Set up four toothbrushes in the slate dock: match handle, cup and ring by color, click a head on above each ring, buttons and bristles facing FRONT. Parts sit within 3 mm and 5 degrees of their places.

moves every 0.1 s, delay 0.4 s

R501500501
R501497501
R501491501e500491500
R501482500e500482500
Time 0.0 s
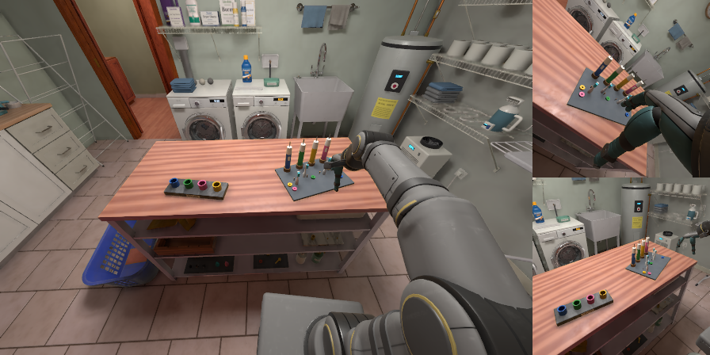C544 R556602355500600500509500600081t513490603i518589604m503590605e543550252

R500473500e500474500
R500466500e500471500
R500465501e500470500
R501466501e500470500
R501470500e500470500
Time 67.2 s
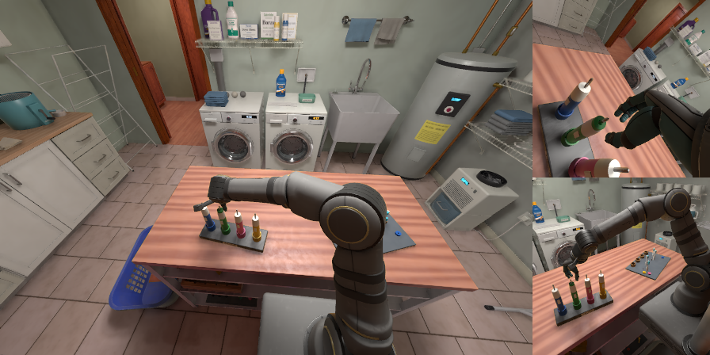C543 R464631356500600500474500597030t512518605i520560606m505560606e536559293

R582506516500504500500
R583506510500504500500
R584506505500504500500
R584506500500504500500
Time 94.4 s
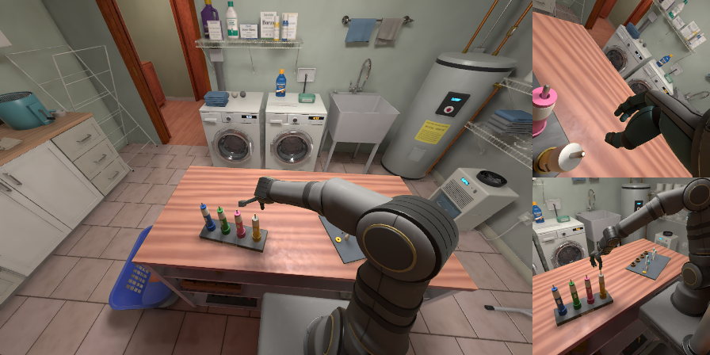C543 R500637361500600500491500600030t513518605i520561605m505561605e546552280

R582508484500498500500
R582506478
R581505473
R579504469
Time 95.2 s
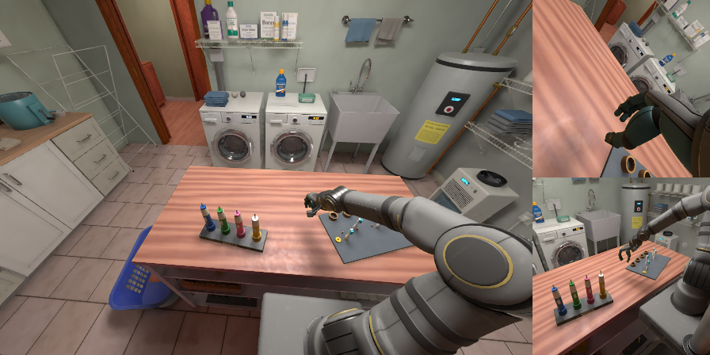C544 R545649355500600500481500598030t513518605i520561605m505561605e568559267

R528517483
R514513491
R506507496
hold
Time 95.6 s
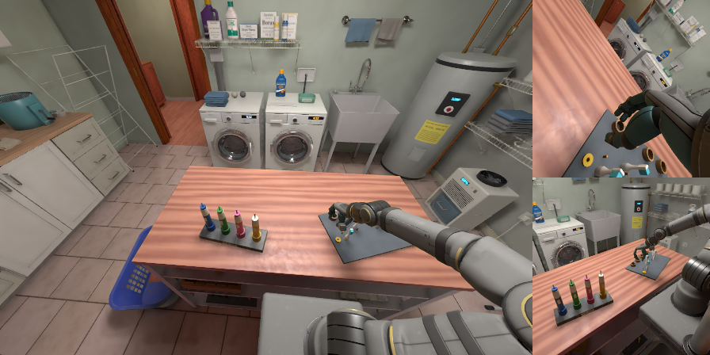C544 R567652345500600501481499598030t513518605i520561605m505561605e582567252

hold
hold
hold
hold
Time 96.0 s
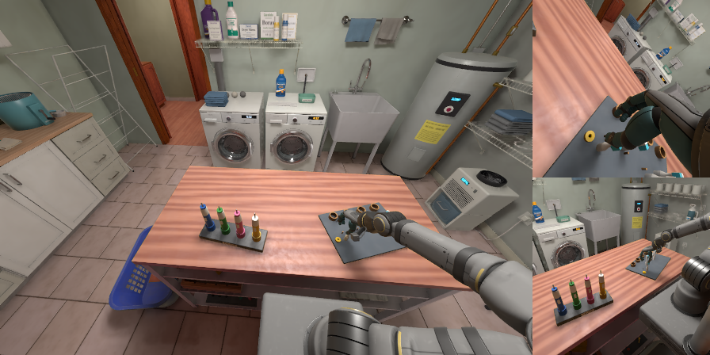C544 R574656341500600501481499598030t513518605i520561605m505561605e586571247

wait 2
R499507501
R498516501
R498528501
R499537502
R500543501
R500544501
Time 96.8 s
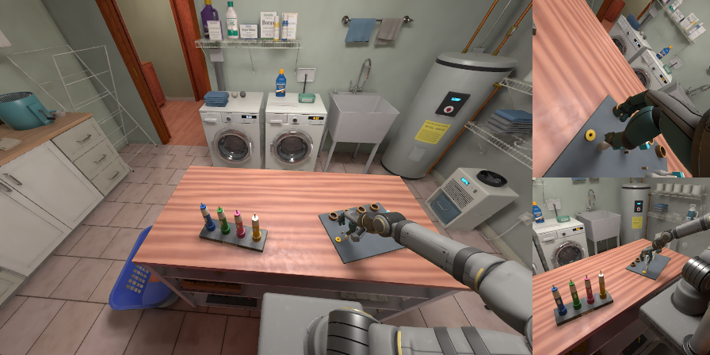C544 R574657341500600500481500598030t513518605i520561605m505561605e586571247

R500539500
R500531500t500504500i500497500m500497500
R500521500t500506500i500494500m500495500
Rt500506500m500495500
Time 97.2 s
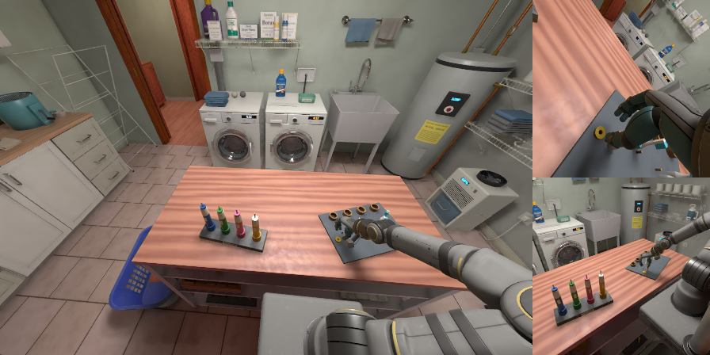C544 R574668341500600500481500598030t513518605i520561605m505561605e586570255

R501505501t500505500i500494500m500495500
Rt500505500i500494500m500495500
Rt500504500i500494500m500499500
Rt500501500
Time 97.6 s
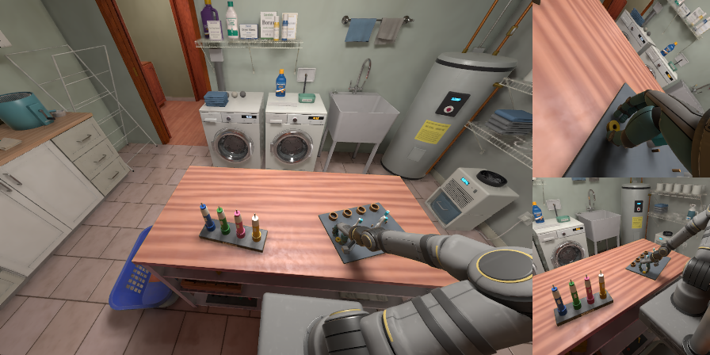C544 R574678341500600500481500598022t513522605i520557606m505557605e584570265

Rt500506498i499498499m500497499
R501502500
Rt500507498i499498499m500496499
hold
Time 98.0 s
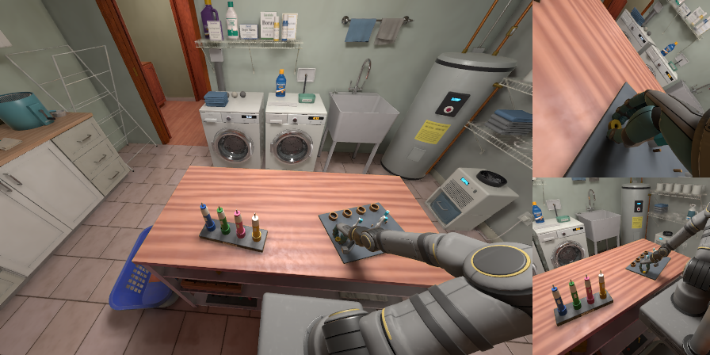C544 R574678341500600500481500598017t513524605i521552606m505554606e584570267

hold
R499488501
R496474501
R485456502
R473446501500499500500
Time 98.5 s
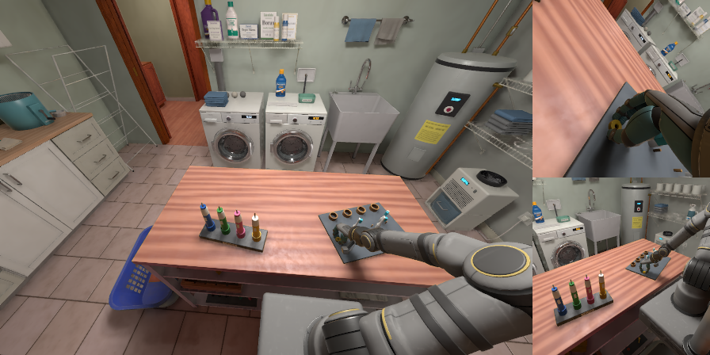C544 R574678341500600500481500598016t513524605i520552606m505553605e584570267

R459443502
R448446503500498500500
R440449503500498500500
R435452503500497500500e470481489
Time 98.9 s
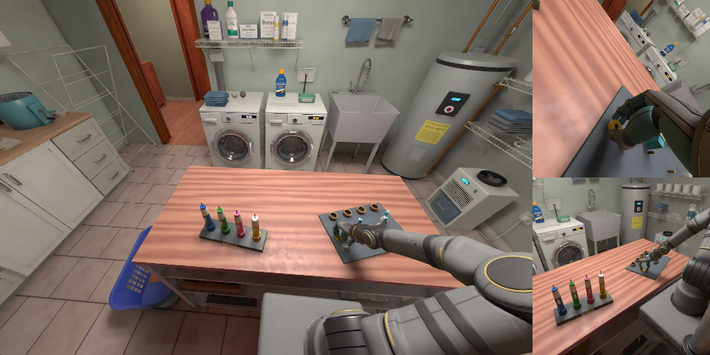C544 R572672341500600500481500598016t513524605i520552606m505554606e584569262

R433454503
R432455503499497501500
R431457502
R429459501500497501500
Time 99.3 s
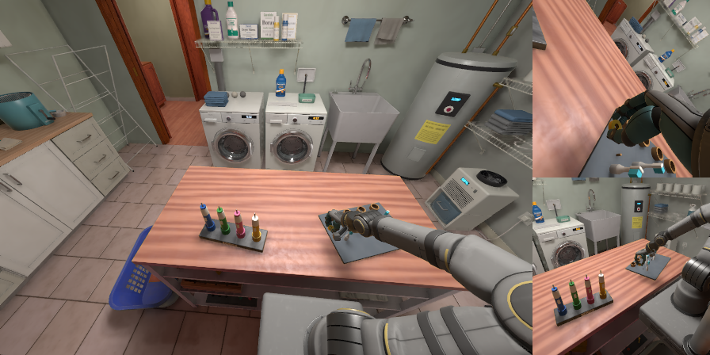C544 R559655342500600501480499598016t513524605i520552606m505554606e575562254

R427464499
R424469499
R422474498500498501500e471491515
R421479498e471492521
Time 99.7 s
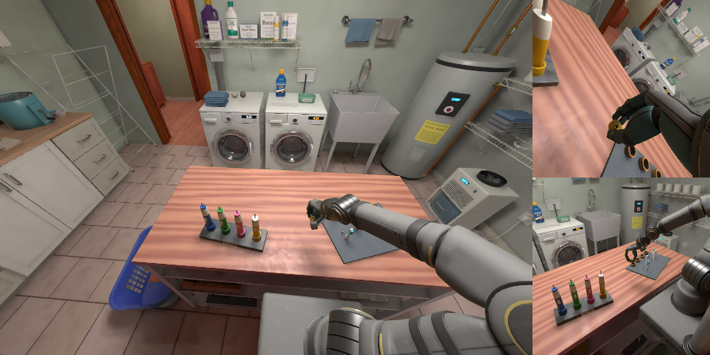C544 R538641343500600500477500597016t513524605i520552606m505554606e567557252

R424485497e469494522
R429491497500499500500e464494520
R444499498500499500500
R460505499
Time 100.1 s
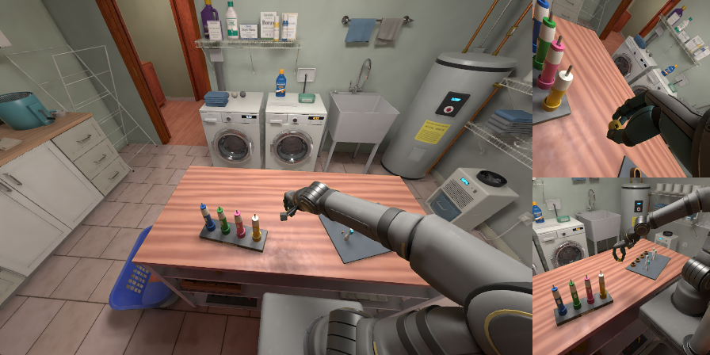C544 R516631343500600500476500597016t513524605i520552606m505554606e559554254

R477507500
hold
hold
hold
